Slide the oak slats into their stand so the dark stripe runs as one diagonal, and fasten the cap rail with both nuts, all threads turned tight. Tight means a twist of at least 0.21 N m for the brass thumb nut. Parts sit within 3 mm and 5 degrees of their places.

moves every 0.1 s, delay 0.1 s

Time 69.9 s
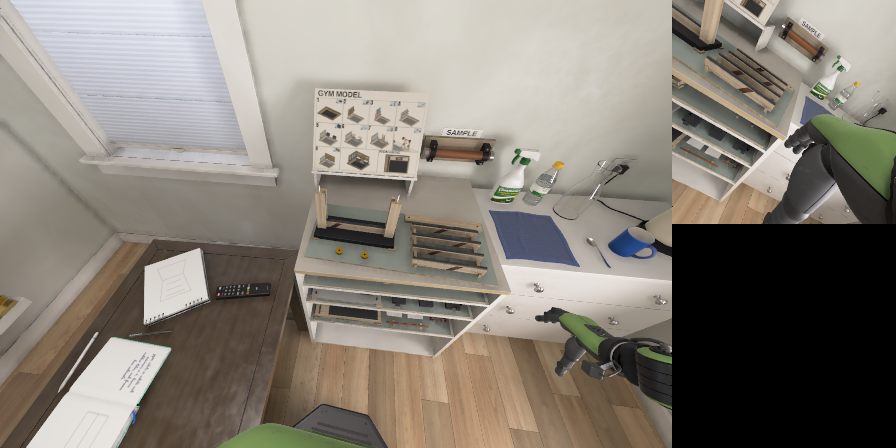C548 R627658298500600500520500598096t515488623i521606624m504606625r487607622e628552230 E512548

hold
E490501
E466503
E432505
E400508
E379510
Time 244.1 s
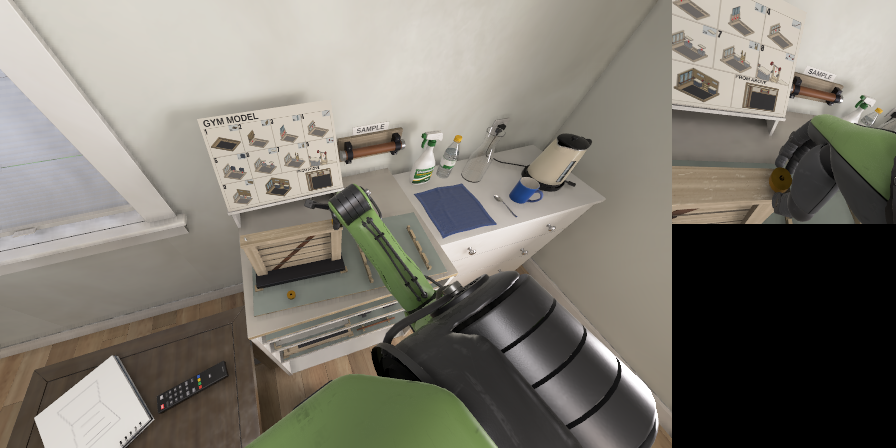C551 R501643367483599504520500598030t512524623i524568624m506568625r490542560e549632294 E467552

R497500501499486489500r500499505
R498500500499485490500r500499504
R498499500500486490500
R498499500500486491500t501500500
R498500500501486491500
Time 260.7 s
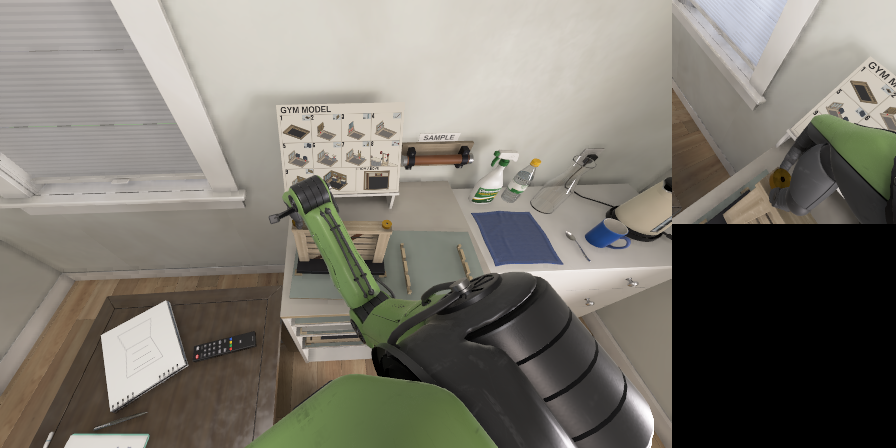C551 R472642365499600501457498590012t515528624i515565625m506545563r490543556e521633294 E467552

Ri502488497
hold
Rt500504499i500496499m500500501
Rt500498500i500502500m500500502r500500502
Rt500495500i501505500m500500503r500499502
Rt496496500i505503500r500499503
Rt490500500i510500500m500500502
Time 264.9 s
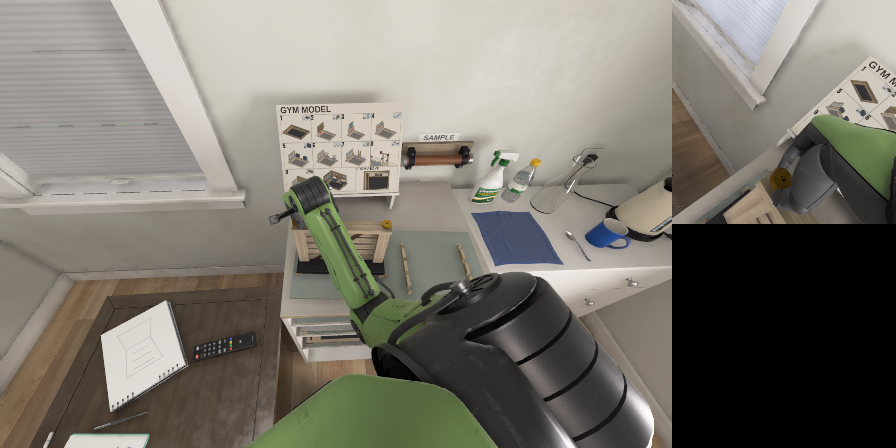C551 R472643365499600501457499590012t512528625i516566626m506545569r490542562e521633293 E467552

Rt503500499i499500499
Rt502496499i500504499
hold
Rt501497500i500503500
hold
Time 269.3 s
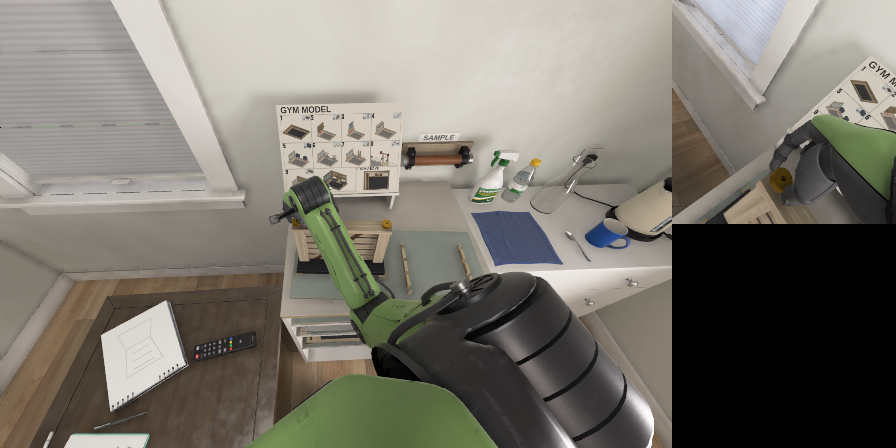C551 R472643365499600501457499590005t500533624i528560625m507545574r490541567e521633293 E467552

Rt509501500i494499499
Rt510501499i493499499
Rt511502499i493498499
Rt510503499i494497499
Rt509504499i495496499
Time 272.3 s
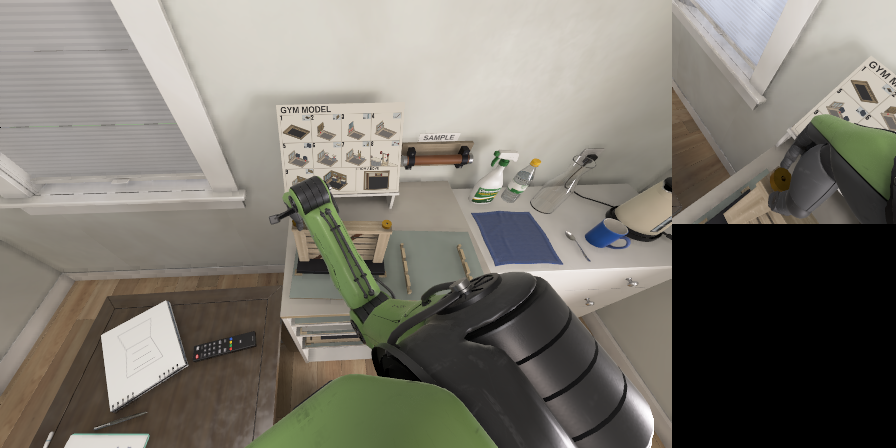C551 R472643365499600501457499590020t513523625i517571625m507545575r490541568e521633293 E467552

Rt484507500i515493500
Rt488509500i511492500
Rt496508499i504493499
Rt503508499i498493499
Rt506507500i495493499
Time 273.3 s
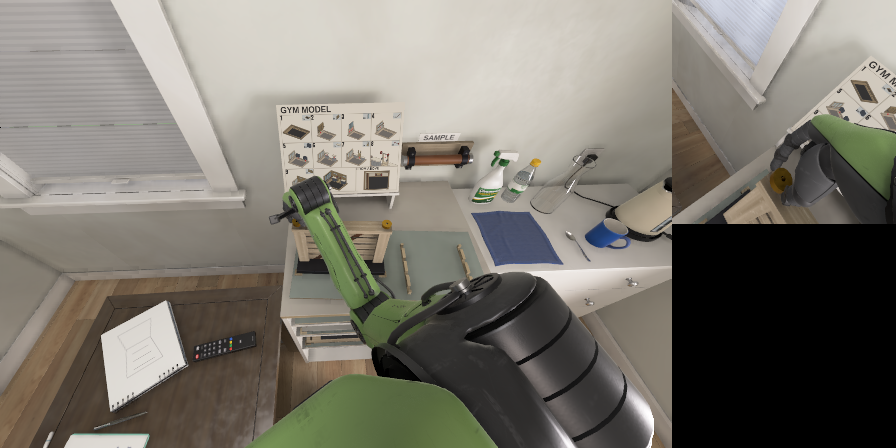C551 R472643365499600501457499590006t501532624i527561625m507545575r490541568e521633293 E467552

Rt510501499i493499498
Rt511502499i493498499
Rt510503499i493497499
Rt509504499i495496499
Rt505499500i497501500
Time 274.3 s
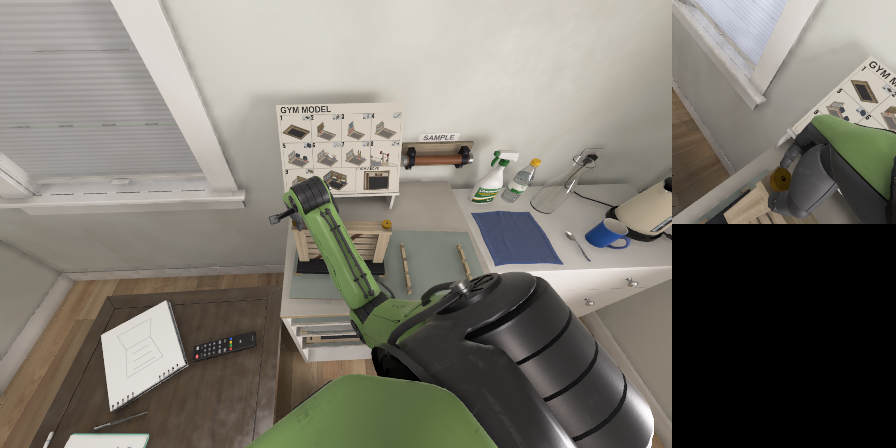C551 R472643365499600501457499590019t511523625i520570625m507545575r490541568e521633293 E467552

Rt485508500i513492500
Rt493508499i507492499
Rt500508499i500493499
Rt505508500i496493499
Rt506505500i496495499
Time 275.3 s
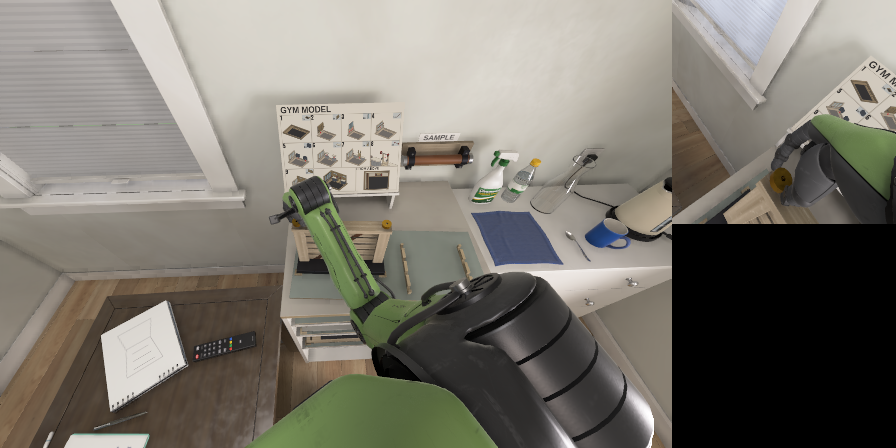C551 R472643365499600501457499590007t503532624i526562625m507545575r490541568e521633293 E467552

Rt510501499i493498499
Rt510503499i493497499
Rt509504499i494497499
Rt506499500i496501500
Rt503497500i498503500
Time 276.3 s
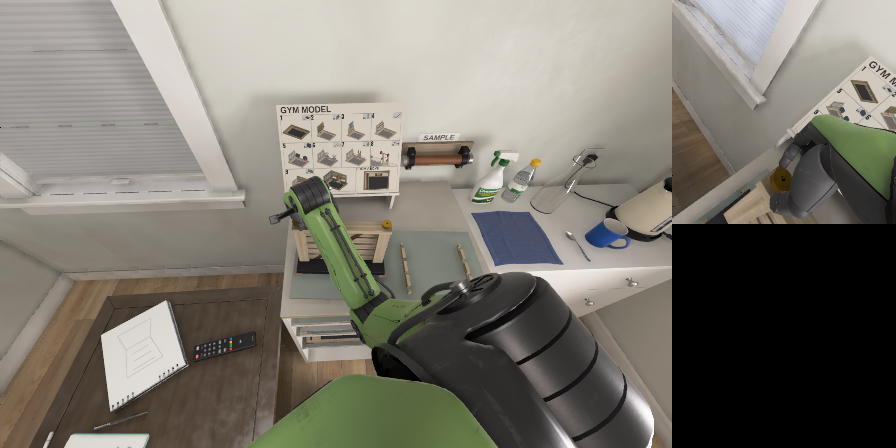C551 R472643365499600501457499590018t507524625i523569626m507545575r490541568e521633293 E467552

Rt490509499i510492499
Rt498508499i503493499
Rt503508500i497493499
Rt505507500i495493499
Rt505504500i496496499
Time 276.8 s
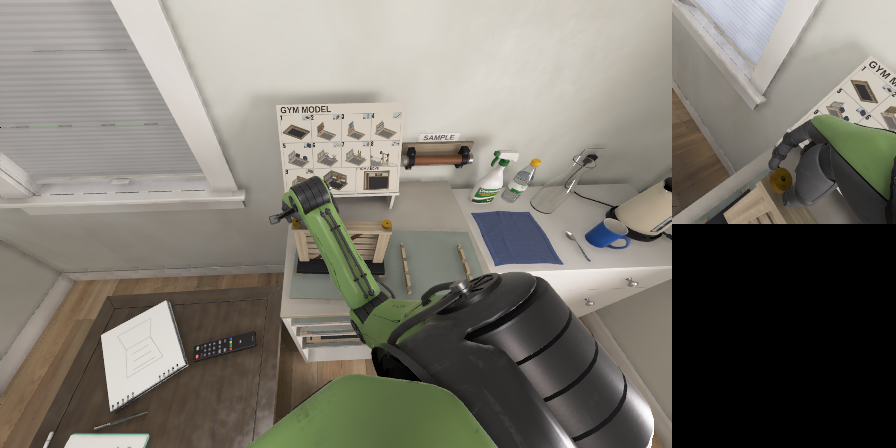C551 R472643365499600501457499590003t499534624i530559625m507545575r490541568e521633293 E467552

Rt506502500i497498499
Rt507501500i496499499
Rt508501500i495499499
Rt509501499i493499499
Rt510501499i493499499
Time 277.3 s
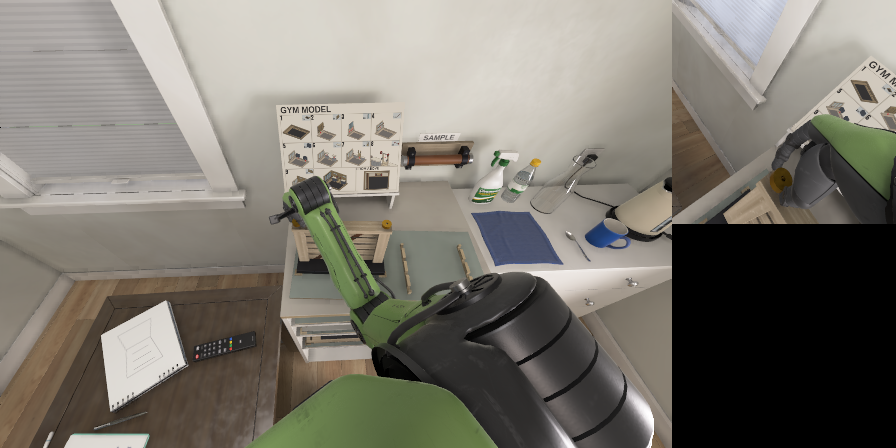C551 R472643365499600501457499590008t504531624i525563625m507545575r490541568e521633293 E467552

Rt511502499i493498499
Rt510504499i494497499
Ri495496499
Rt504498500i497502500
Rt502495500i499505500
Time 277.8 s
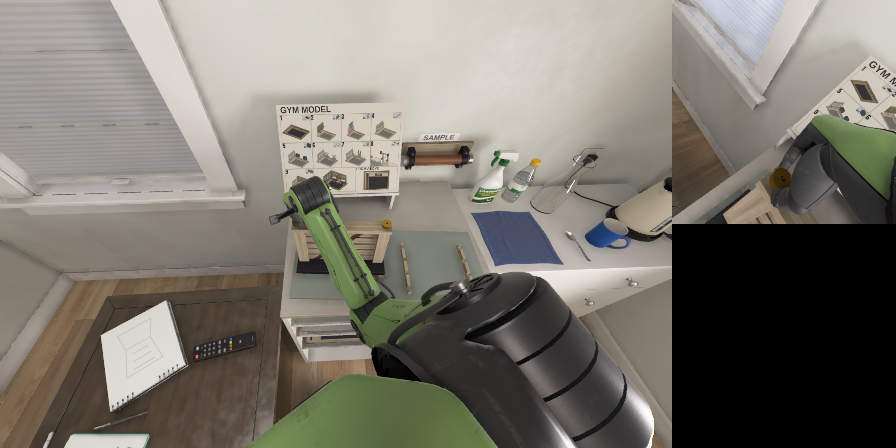C551 R472643365499600501457499590013t514527624i515566625m507545575r490541568e521633293 E467552

Rt501495500
Rt495497500i505503500
Rt488502500i511498500
Rt484506500i515494500
Rt486508500i513492500
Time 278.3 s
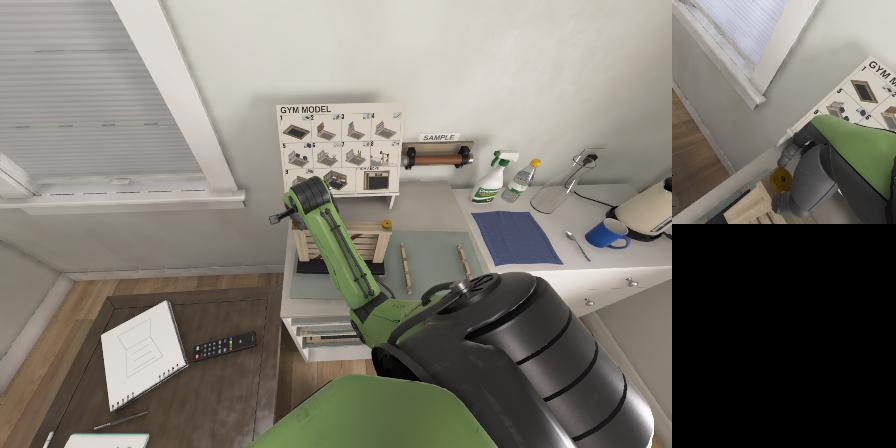C551 R472643365499600501457499590017t504525625i526568625m507545575r490541568e521633293 E467552

Rt494508499i506492499
Rt502508499i499493499
Rt506508500i495493499
Rt506504500
Rt505503500i497497499
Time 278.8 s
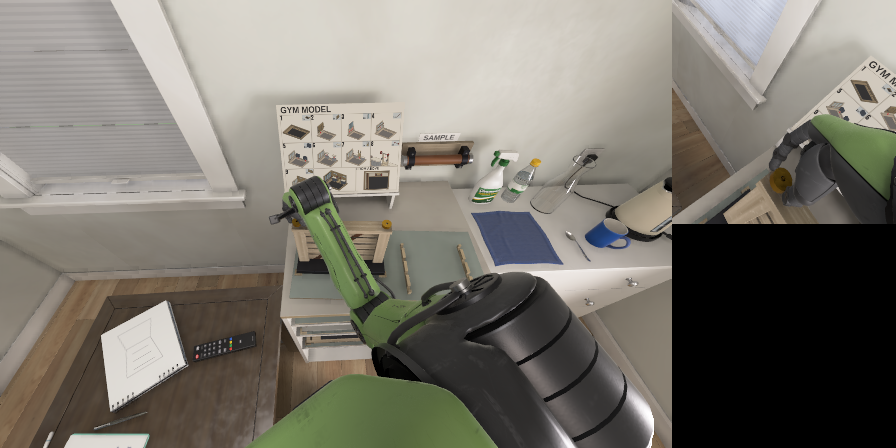C551 R472643365499600501457499590003t500534624i529559625m507545575r490541568e521633293 E467552

Rt506502500i496498499
Rt507501500i495499499
Rt509501500i494499499
Rt510501499i493499498
Rt511502499i493498499
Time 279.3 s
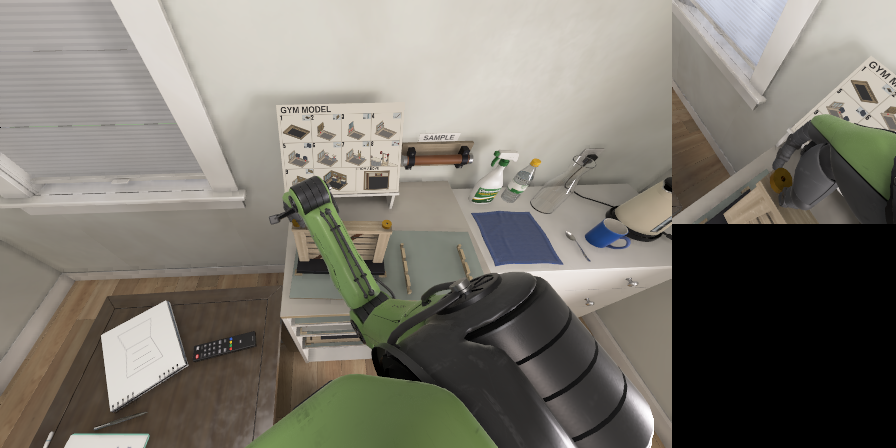C551 R472643365499600501457499590010t505530625i523564625m507545575r490541568e521633293 E467552

Rt510503499i493497499
Rt509504499i495496499
Rt505499500i496501500
Rt503497500i499503500
Rt502495500i500505500
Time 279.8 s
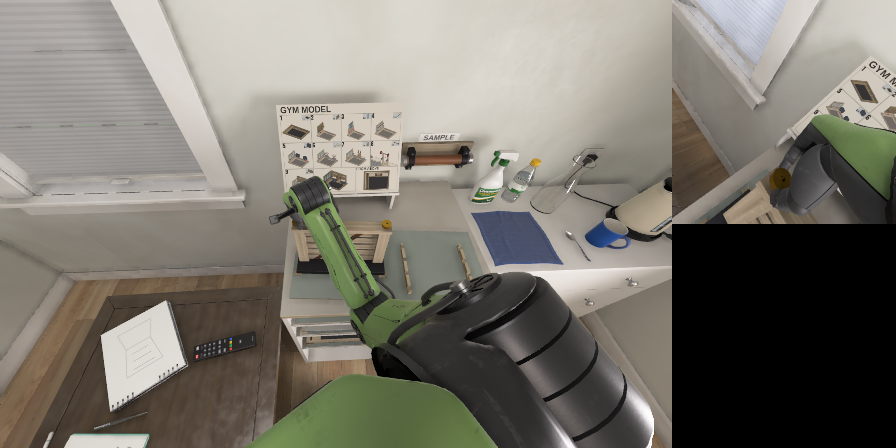C551 R472643365499600501457499590015t514526625i515567625m507545575r490541568e521633293 E467552

Rt498496500i503504500
Rt491499500i509501500
Rt485505500i514496500
Rt484508500i514492500
Rt491509499i508492499
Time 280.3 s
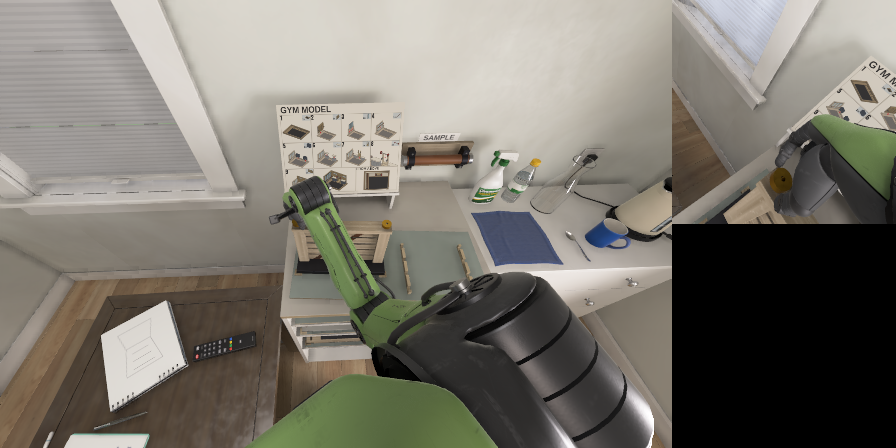C551 R472643365499600501457499590014t500526625i529567626m507545575r490541568e521633293 E467552

Rt499508499i501492499
Rt504508500i496493499
Rt505506500i495493499
Rt505503500i496497499
Rt506502500
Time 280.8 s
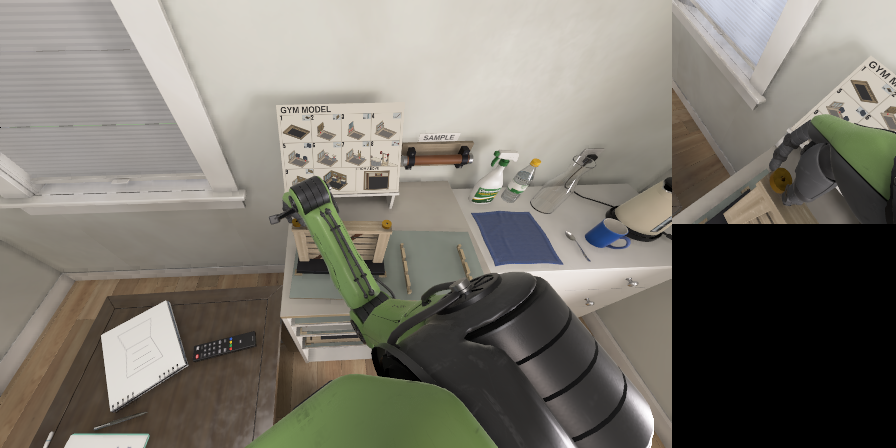C551 R472643365499600501457499590003t500534625i529559625m507545575r490541568e521633293 E467552

Rt507501500i496499499
Rt509501500i495499499
Rt510501499i494499499
Rt511501499i493498499
Rt511502499i493497499
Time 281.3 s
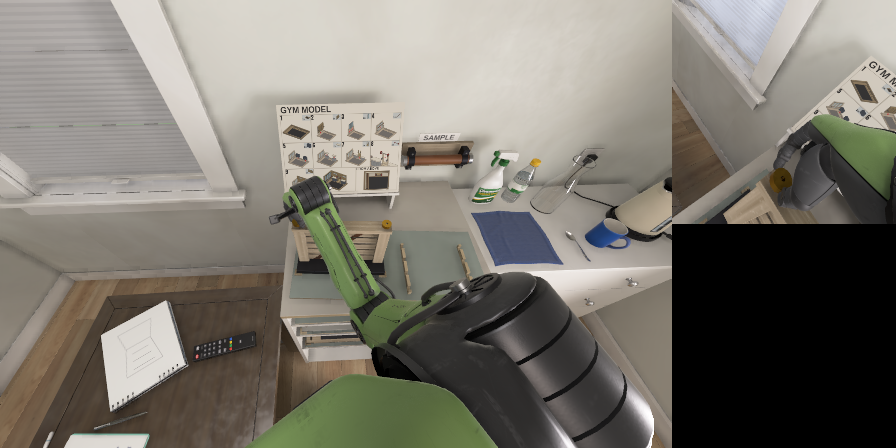C551 R472643365499600501457499590011t507529624i523564625m507545575r490541568e521633293 E467552

Rt509504499i493497499
Rt507505499
Rt503498500i497502500
Rt501495500i499505500
Rt499496500i501504500
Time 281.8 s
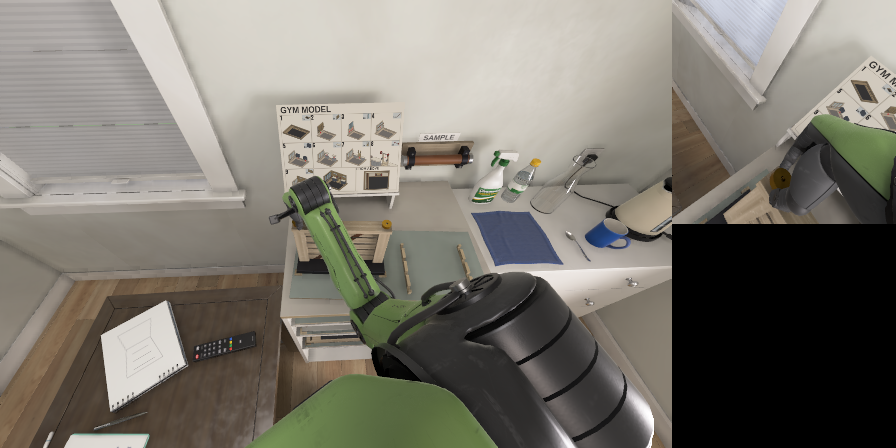C551 R472643365499600501457499590016t514525625i515568626m507545575r490541568e521633293 E467552

Rt494498500i507502500
Rt487503500i512498500
Rt484507500i515493500
Rt488509499i511492499
Rt496508499i504492499
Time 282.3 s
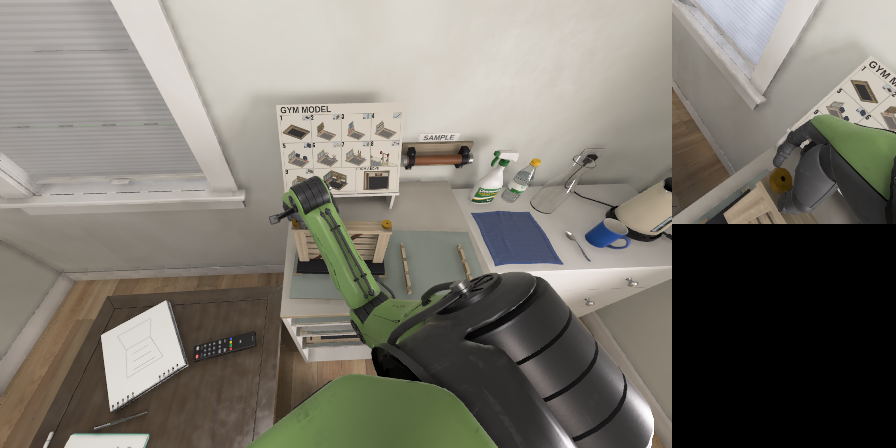C551 R472643365499600501457499590011t498528625i531564625m507545575r490541568e521633293 E467552

Rt503508500i498493499
Rt505507500i495493499
Rt506504500i496496499
hold
Rt506501500i496498499
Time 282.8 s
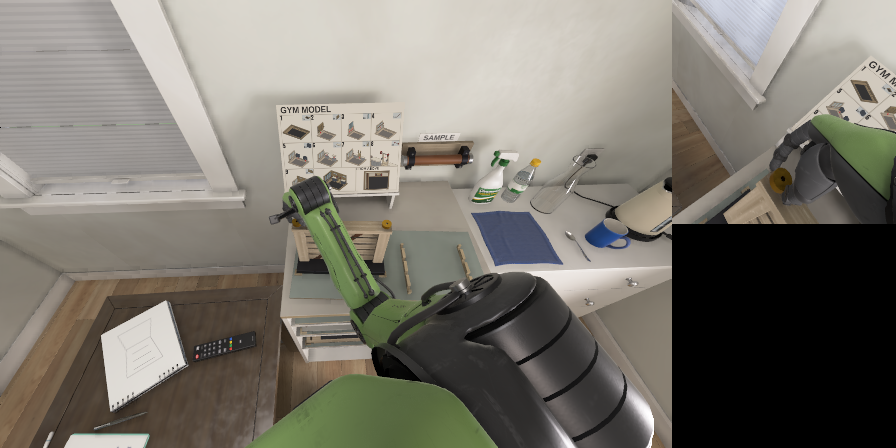C551 R472643365499600501457499590003t500534624i529559625m507545575r490541568e521633293 E467552

Rt507501500i495499499
Rt509500499i494500499
Rt510501499i493499499
Rt511502499i493498499
R500500500t510503499i493497499
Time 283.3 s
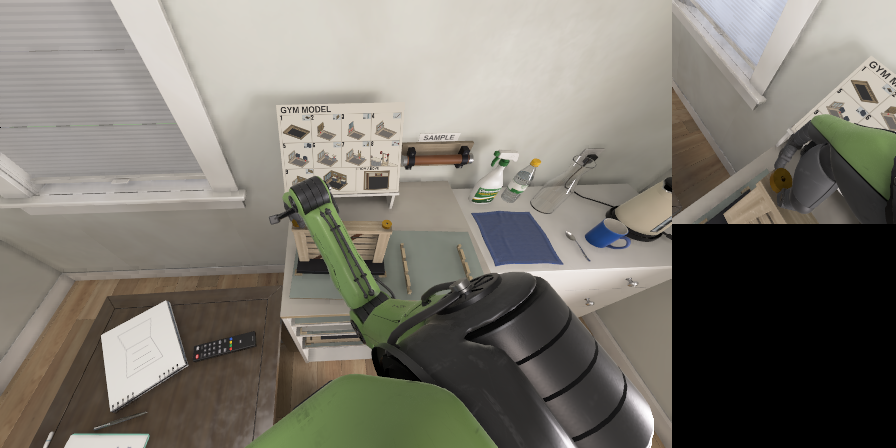C551 R472643365499600501457499590011t508528624i521565625m507545575r490541568e521633293 E467552

Rt509504499i495496499
Rt505499500i497501500
Rt503496500i499504500
Rt501495500i500505500
Rt496497500i504503500
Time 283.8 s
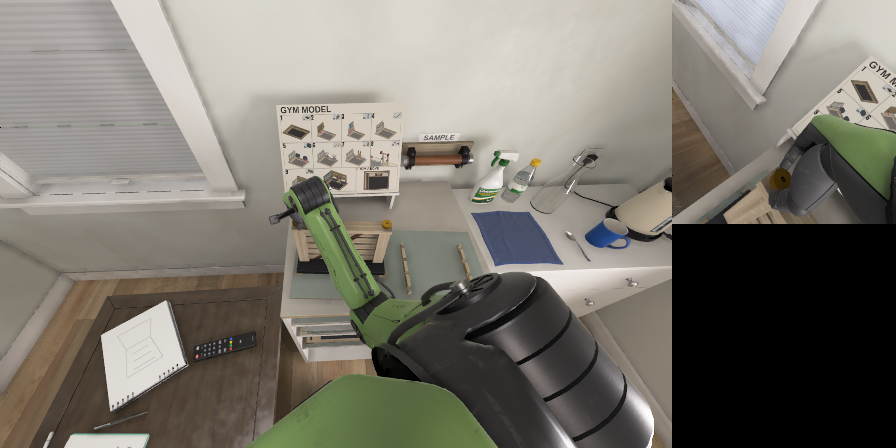C551 R472643365499600501457499590018t515524624i515569625m507545575r490541568e521633293 E467552

Rt489501500i510499500
Rt484506500i514495500
Rt485508500i513492500
Rt493508499i507492499
Rt500508500i500493499
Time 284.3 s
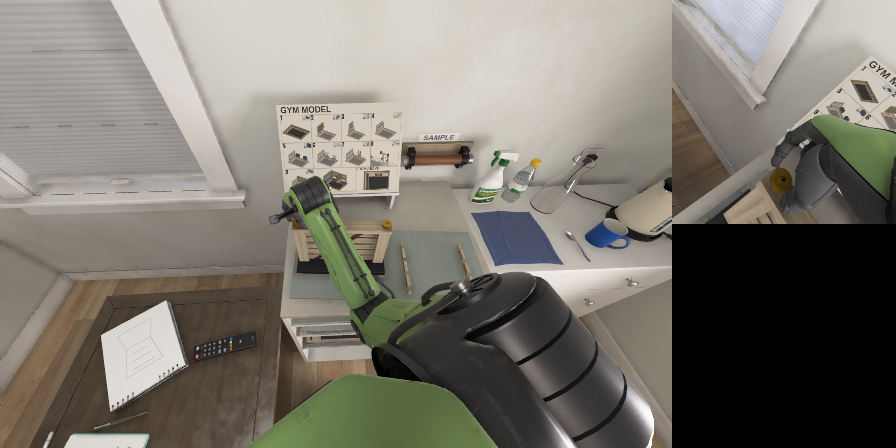C551 R472643365499600501457499590009t497530625i532563625m507545575r490541568e521633293 E467552

Rt505508500i496493499
Rt506505500
Ri497497499
Rt506502500i497498499
Rt507501500i495499499
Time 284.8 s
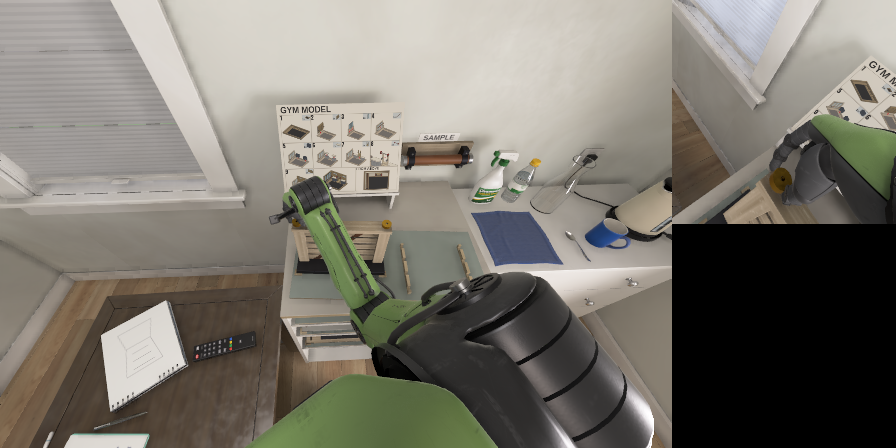C551 R472643365499600501457499590003t500534624i529559625m507545575r490541568e521633293 E467552

Rt509500499i494500499
Rt510501499i493500499
Rt510501499i493499499
Rt510503499i493498499
Rt509504499i494497499
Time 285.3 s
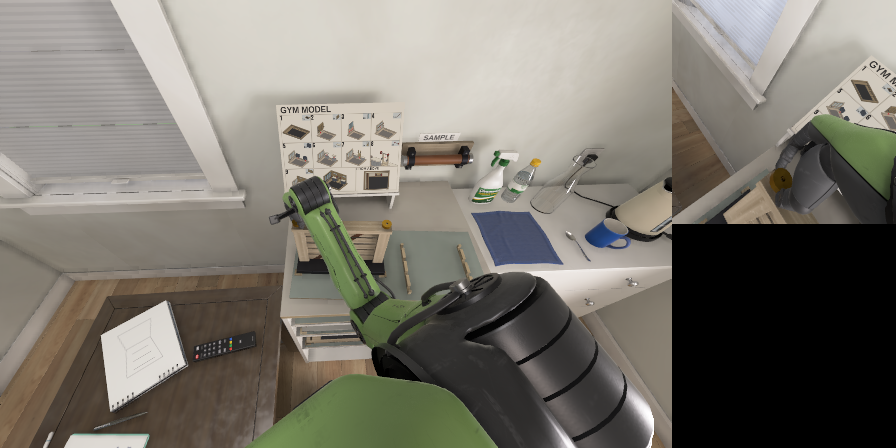C551 R472643365499600501457499590012t509528624i519565625m507545575r490541568e521633293 E467552

Rt506499500i496501500
Rt503497500i498503500
Rt502495500i500505500
Rt498496500i502504500
Rt492499500i508501500
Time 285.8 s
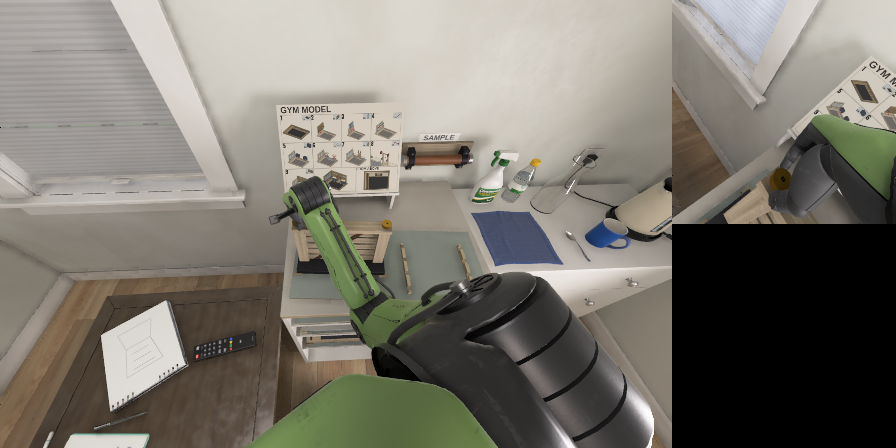C551 R472643365499600501457499590019t514523624i516570625m507545575r490541568e521633293 E467552

Rt486504500i513496500
Rt485508500i515493500
Rt490509500i510492500
Rt498508499i503493499
Rt504508500i497493499
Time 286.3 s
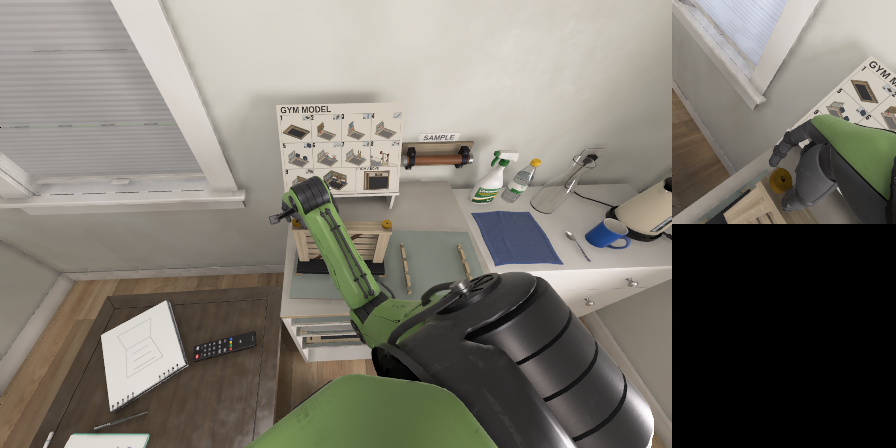C551 R472643365499600501457499590007t497531625i532562625m507545575r490541568e521633293 E467552

Rt506507499i495493498
Rt505504500i496496499
Rt506502500i497498499
Rt507501500i496499499
Rt508501500i495499499
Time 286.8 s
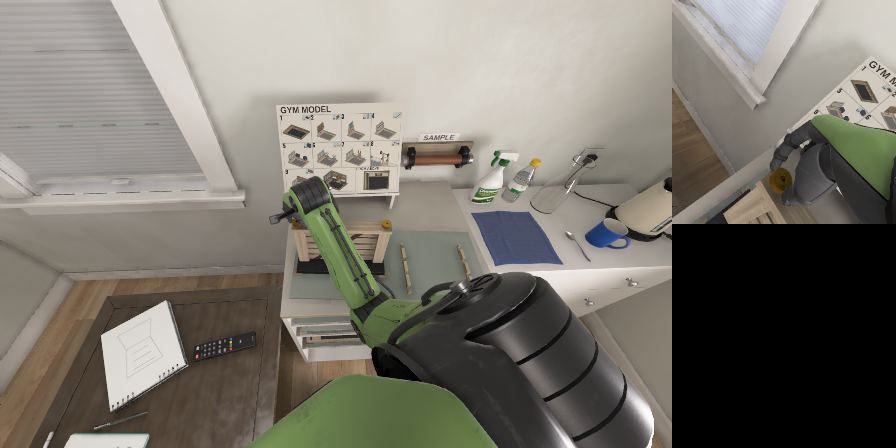C551 R472643365499600501457499590005t501533624i528560625m507545575r490541568e521633293 E467552

Rt509501499i493500499
Rt510501499i493499499
Rt511502499i493498499
Rt510504499i494497499
Ri495496499
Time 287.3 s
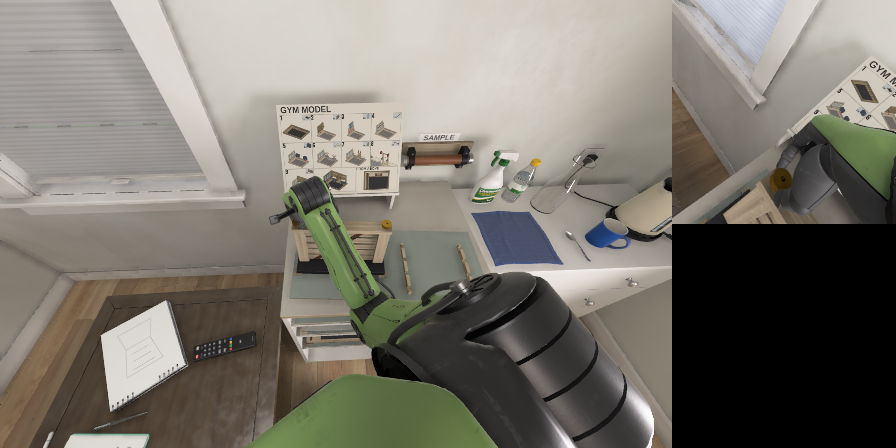C551 R472643365499600501457499590012t511528624i518565625m507545575r490541568e521633293 E467552

Rt504498500i497502500
Rt502495500i499505500
Ri501505500
Rt495497500i505503500
Rt488502500i511498500
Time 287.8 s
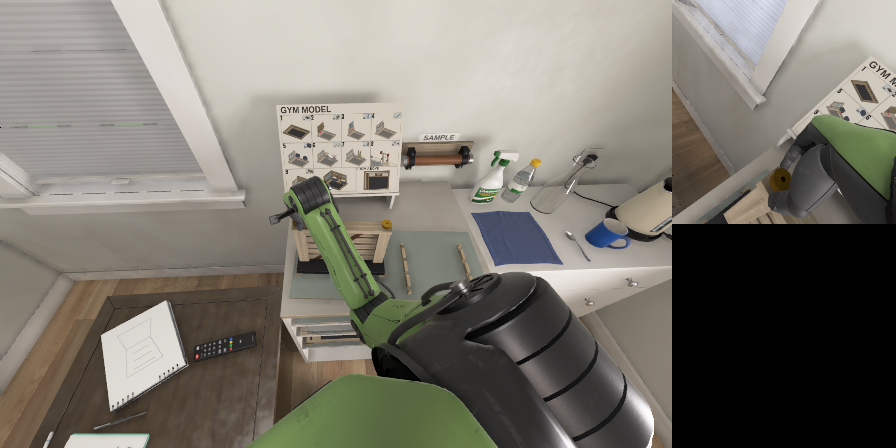C551 R472643365499600501457499590020t514523624i517570625m507545575r490541568e521633293 E467552

Rt484506500i515494500
Rt487508500i513492500
Rt494508500i505492500
Rt502508499i499493499
Rt505508499i495493498
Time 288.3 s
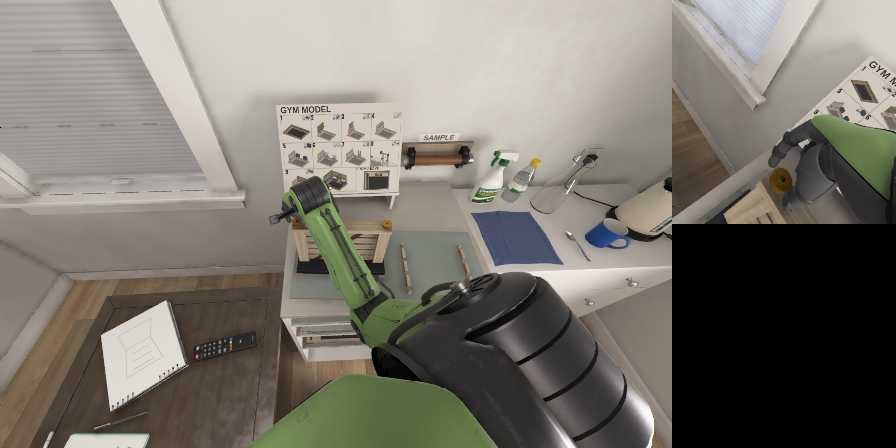C551 R472643365499600501457499590006t498532625i531560625m507545575r490541568e521633293 E467552

Rt506505500i496495499
Ri497497499
Rt506502500i496498499
Rt507501499i495499499
Rt509501499i494500499
Rt510501499i493499499
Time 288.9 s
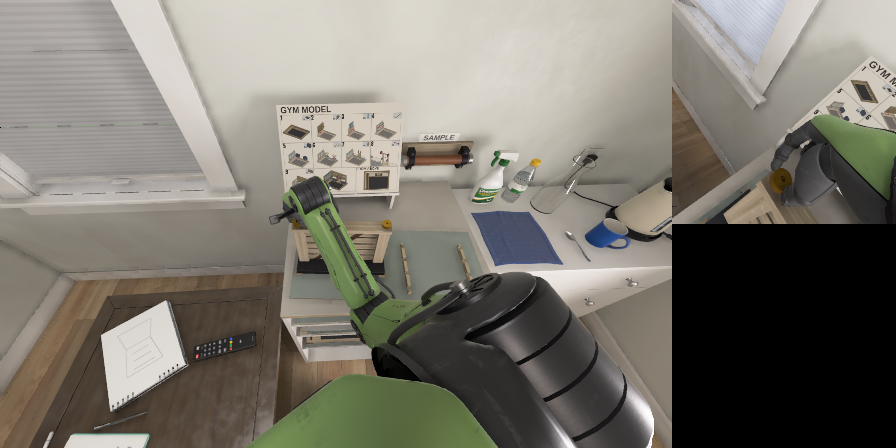C551 R472643365499600501457499590007t502531624i526561625m507545575r490541568e521633293 E467552

Rt510502499i493498499
Rt510503499i493497499
Rt509504499i495496499
Rt505499500i496501500
Rt503497500i499504500
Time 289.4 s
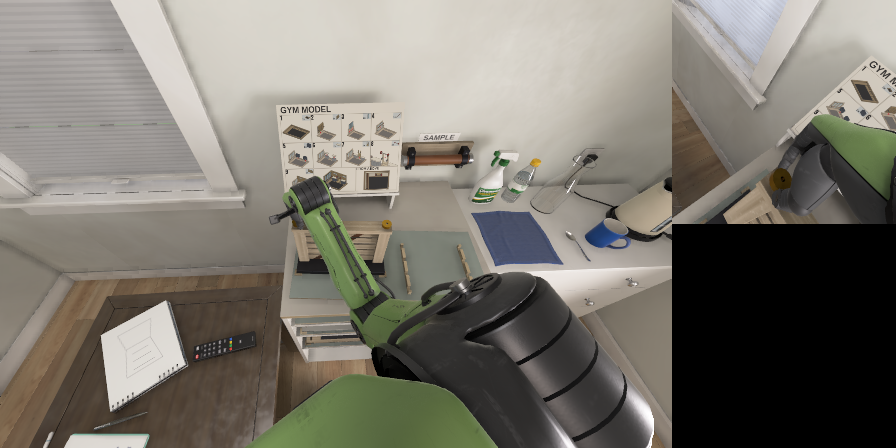C551 R472643365499600501457499590013t513527624i516565625m507545575r490541568e521633293 E467552

Rt502495500i500505500
Rt497497500i503504500
Rt491500500i509501500
Rt485505500i514496500
Rt485508500i514492500
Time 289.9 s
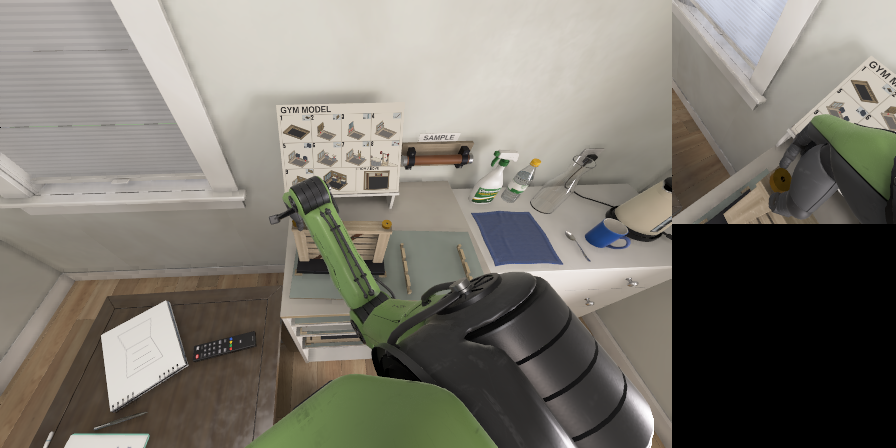C551 R472643365499600501457499590019t509523624i521570625m507545575r490541568e521633293 E467552

Rt491508500i508492500
Rt498508500i501492499
Rt504508500i496493499
Rt506507499i496493498
Rt506503500i497497499
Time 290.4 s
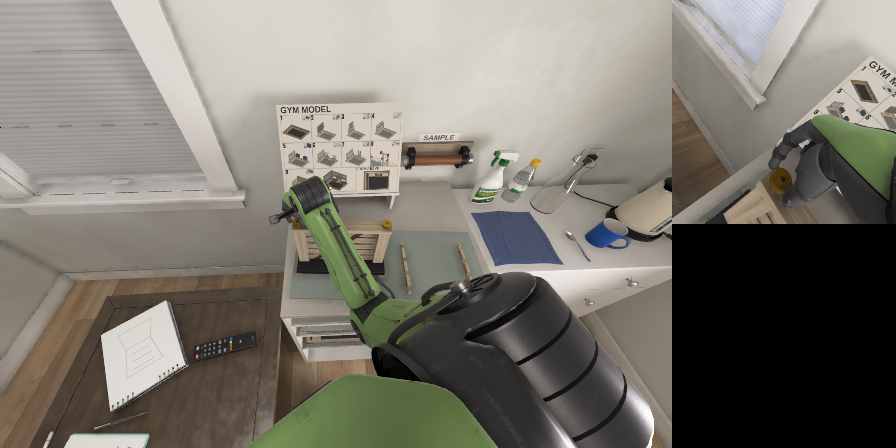C551 R472643365499600501457499590003t499534625i530559625m507545575r490541568e521633293 E467552

Rt506502500i497498499
Rt506501500i495499499
Rt508501499i494499499
Rt510501499i493499499
Rt511501499i493499499
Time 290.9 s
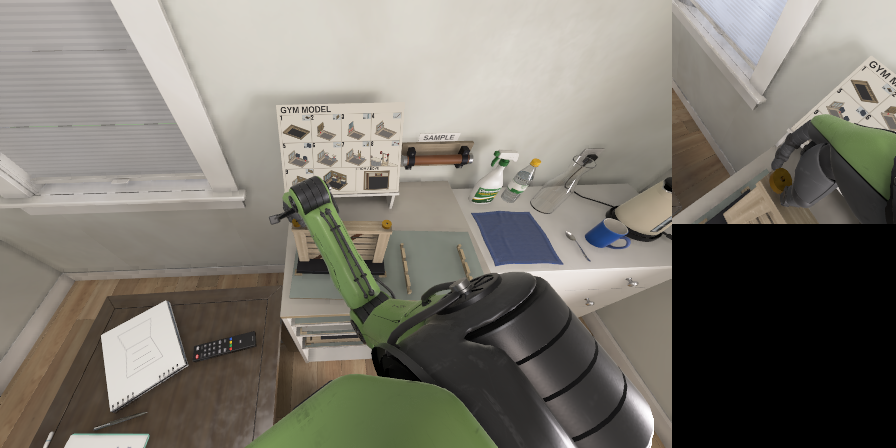C551 R472643365499600501457499590008t503531624i525562625m507545575r490541568e521633293 E467552

Rt511503499i493498499
Rt509504499i494497499
Rt507505499
Rt504498500i498502500
Rt502495500i499505500
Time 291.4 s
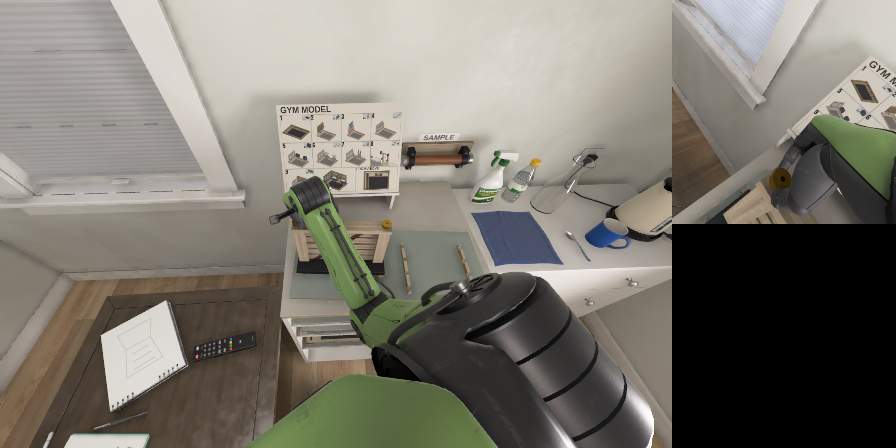C551 R472643365499600501457499590013t513527624i516566625m507545575r490541568e521633293 E467552

Rt500496500i501505500
Rt493498500i506502500
Rt487503500i513497500
Rt484507500i515493500
Rt489509500i511492500
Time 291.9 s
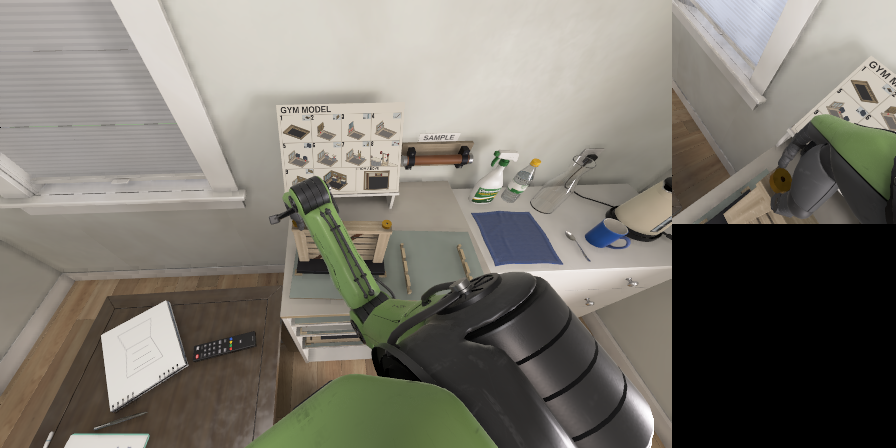C551 R472643365499600501457499590017t505524625i525569625m507545575r490541568e521633293 E467552

Rt496508499i504493499
Rt503508500i498493499
Rt505507500i495493499
Rt506504500
Rt505503500i496497499
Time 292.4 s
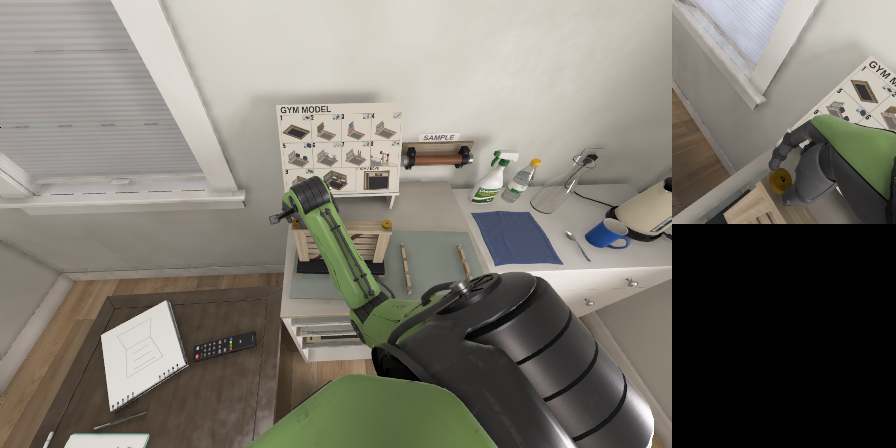C551 R472643365499600501457499590003t500534625i530559625m507545575r490541568e521633293 E467552

Rt506502500i496498499
Rt507501499i495499498
Rt509501499i494500499
Rt510501499i493499499
R500500500t511502499i493498499
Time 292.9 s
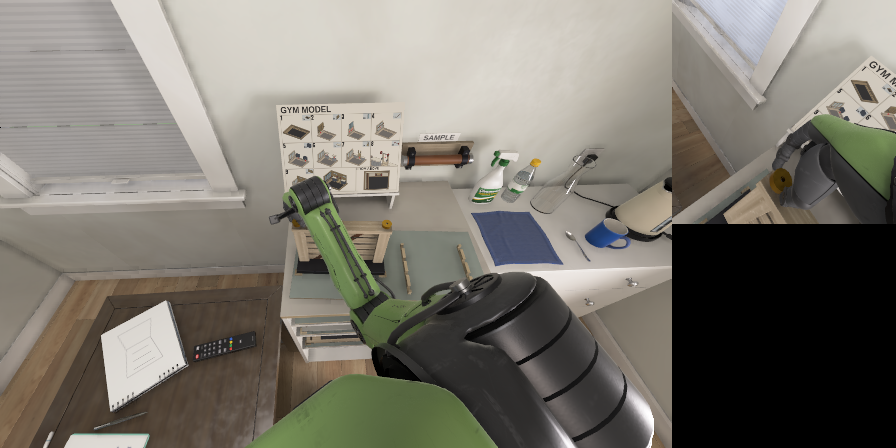C551 R472643365499600501457499590009t504530624i524563625m507545575r490541568e521633293 E467552

Rt510503499i493497499
Rt509505499
Rt505499500i497501500
Rt503496500i499504500
Rt501495500i500505500
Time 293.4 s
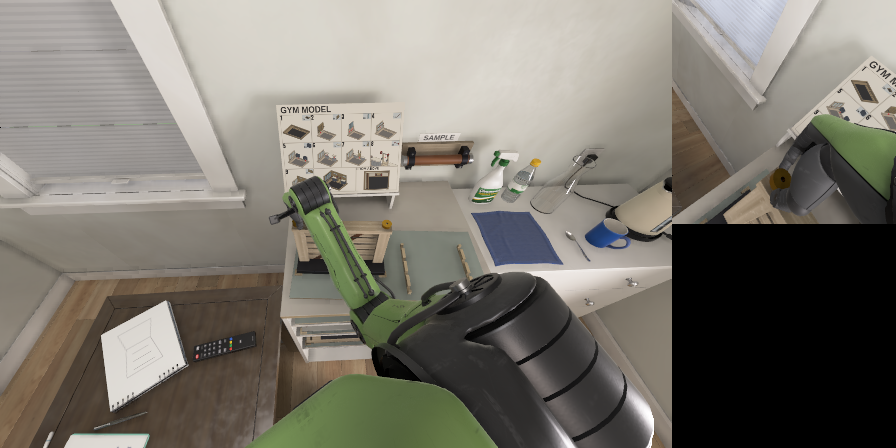C551 R472643365499600501457499590014t514526624i515567625m507545575r490541568e521633293 E467552

Rt496497500i504503500
Rt489501500i510499500
Rt484506500i514495500
Rt486508500i514492500
Rt493508499i507492499
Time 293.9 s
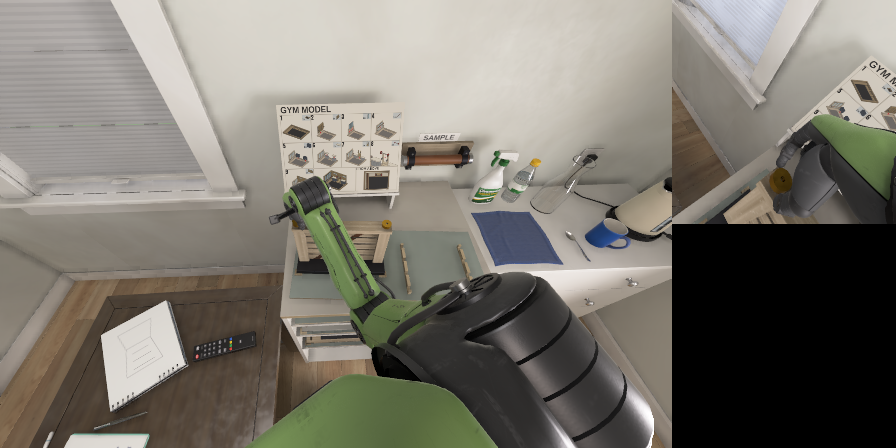C551 R472643365499600501457499590015t502526625i528567626m507545575r490541568e521633293 E467552

Rt500508500i500493499
Rt505508500i496493499
Rt506505500i495495499
hold
Rt506502500i497498499
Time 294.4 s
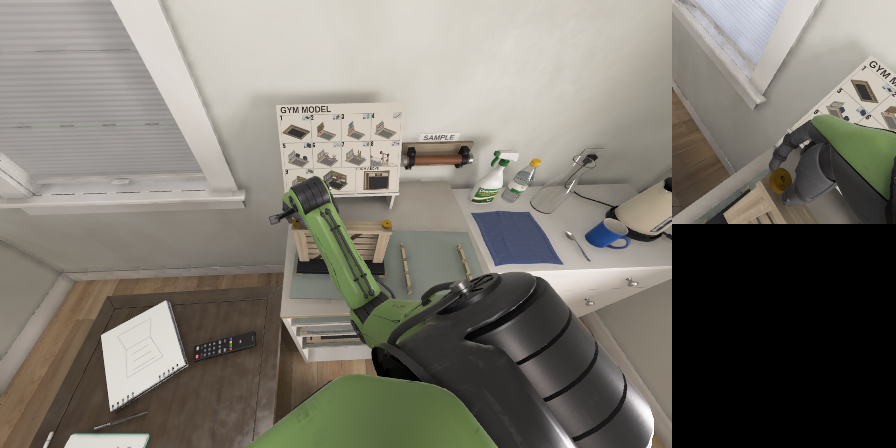C551 R472643365499600501457499590003t500534624i529559625m507545575r490541568e521633293 E467552

Rt507501500i496499499
Rt509501499i495500499
Rt510501499i493500499
Rt510501499i492499499
Rt510503499i493498499
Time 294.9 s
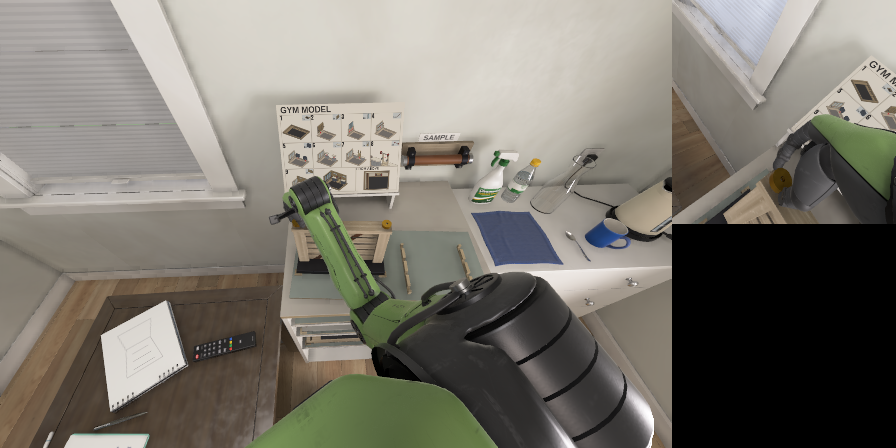C551 R472643365499600501457499590010t506529624i523564625m507545575r490541568e521633293 E467552

Rt509504499i494497499
Rt505499500i496501500
Rt504497500i498503500
Rt502495500i500505500
Rt499496500i502504500
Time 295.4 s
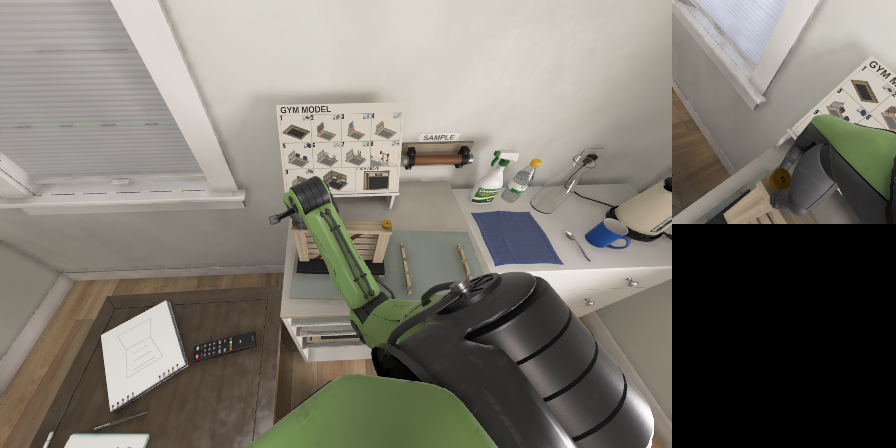C551 R472643365499600501457499590016t514526624i515567625m507545575r490541568e521633293 E467552

Rt492499500i508501500
Rt486504500i513496500
Rt484508500i515493500
Rt490509500i510492500
Rt497508499i502493499
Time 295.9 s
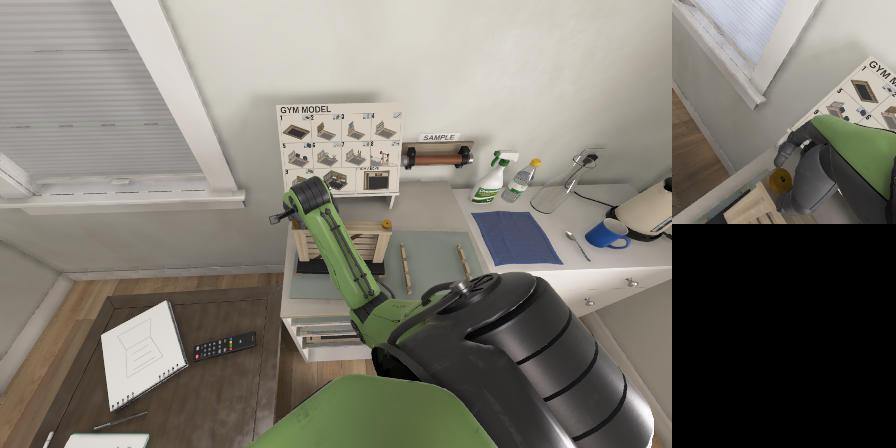C551 R472643365499600501457499590013t499527625i530565625m507545575r490541568e521633293 E467552

Rt504508500i497493499
Rt506507500i495493499
Rt506504500i497496499
Rt506502500i497498499
Rt507501500i496499499
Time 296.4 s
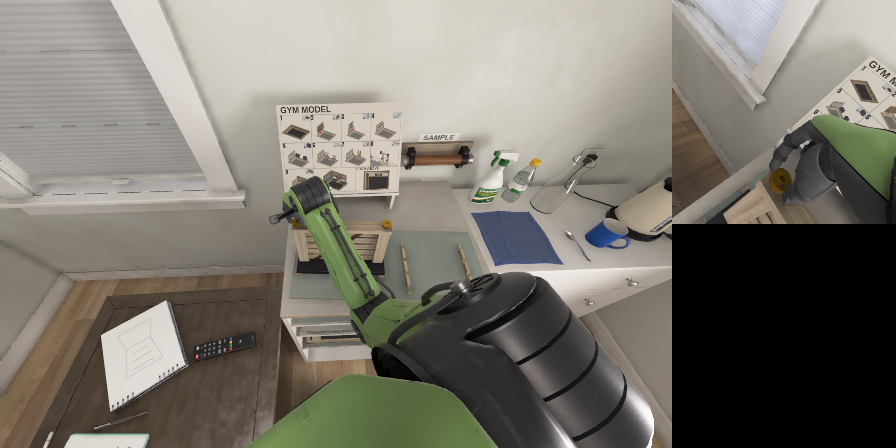C551 R472643365499600501457499590003t500534624i529559625m507545575r490541568e521633293 E467552

Rt508501500i494499499
Rt509501499i493499499
Rt510501499i493499499
Rt510502499i493498499
Rt510504499i494497499
